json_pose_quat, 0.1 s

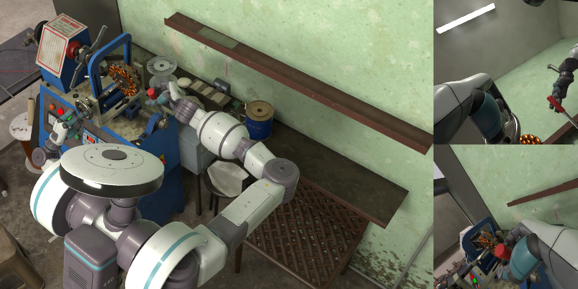R 630 437 280, -28 81 -51, 94 35 4, 47, tips 22 26 153, 30 92 155, 6 95 154. L 430 639 217, 97 -14 18, 20 15 -97, 0, tips 30 -54 100, 26 -57 153, 8 -54 93. Camera -345 -656 1699, 50 40 -77, 61 -79 0
{"right": {"position": [0.630, 0.437, 0.280], "rotation": [0.398, -0.485, -0.720, -0.298], "gripper": 0.047, "thumb": [0.022, 0.026, 0.153], "index": [0.030, 0.092, 0.155], "middle": [0.006, 0.095, 0.154]}, "left": {"position": [0.430, 0.639, 0.217], "rotation": [0.553, -0.373, 0.519, -0.534], "gripper": 0.000, "thumb": [0.030, -0.054, 0.100], "index": [0.026, -0.057, 0.153], "middle": [0.008, -0.054, 0.093]}}

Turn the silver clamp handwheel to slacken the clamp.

{"right": {"position": [0.637, 0.418, 0.293], "rotation": [0.397, -0.487, -0.718, -0.298], "gripper": 0.045, "index": [0.030, 0.091, 0.155], "middle": [0.006, 0.092, 0.154]}, "left": {"position": [0.435, 0.673, 0.236], "rotation": [0.553, -0.372, 0.519, -0.535], "thumb": [0.030, -0.055, 0.100], "index": [0.026, -0.058, 0.153]}}
